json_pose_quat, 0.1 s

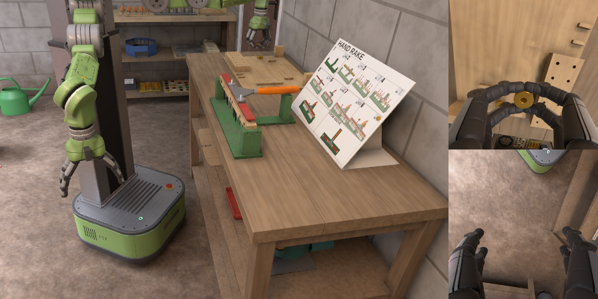R 308 -520 787, 0 0 -100, 67 74 0, 126, tips 18 -74 147, 18 74 147, -18 74 147, -18 -74 147. L 424 528 898, 0 0 -100, -71 -71 0, 0, tips 19 7 130, 18 -5 130, -18 -5 130, -18 5 130. Base. Camera 916 -1105 1399, -31 79 -54, 92 39 4
{"right": {"position": [0.308, -0.520, 0.787], "rotation": [0.001, -0.358, -0.934, 0.000], "gripper": 0.126, "thumb": [0.018, -0.074, 0.147], "index": [0.018, 0.074, 0.147], "middle": [-0.018, 0.074, 0.147], "ring": [-0.018, -0.074, 0.147]}, "left": {"position": [0.424, 0.528, 0.898], "rotation": [0.002, -0.924, 0.383, 0.001], "gripper": 0.000, "thumb": [0.019, 0.007, 0.130], "index": [0.018, -0.005, 0.130], "middle": [-0.018, -0.005, 0.130], "ring": [-0.018, 0.005, 0.130]}, "base": [0.000, 0.000, 0.000]}

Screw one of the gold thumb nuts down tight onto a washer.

{"right": {"rotation": [0.001, -0.358, -0.934, -0.001]}, "left": {"position": [0.436, 0.472, 0.908], "rotation": [-0.002, -0.930, 0.367, 0.003], "thumb": [0.019, 0.002, 0.127], "index": [0.018, 0.004, 0.125], "middle": [-0.018, 0.004, 0.124], "ring": [-0.018, -0.005, 0.124]}}
